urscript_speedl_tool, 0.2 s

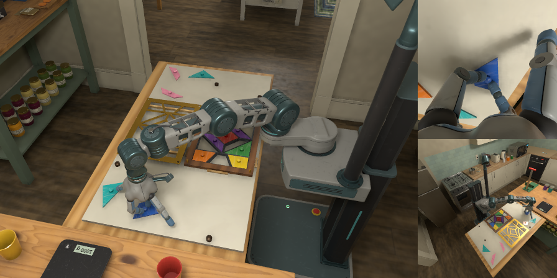R -220 1008 709, 0 100 0, -59 0 -81, 12, tips 0 -16 157, 119 0 142, 0 15 157, -119 0 142. Base. Camera 1894, 0 70 72, 100 0 0

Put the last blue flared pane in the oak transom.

speedl(in_tool([0.012, -0.052, -0.104, 0.01, 0.00, 0.13]), a=5)
rq_move(255)
set_thumb([0.000, 0.006, -0.001])
set_index([-0.021, 0.000, 0.013])
set_middle([0.000, 0.000, 0.000])
set_ring([0.021, 0.000, 0.019])
set_base([0.000, 0.000, 0.00])
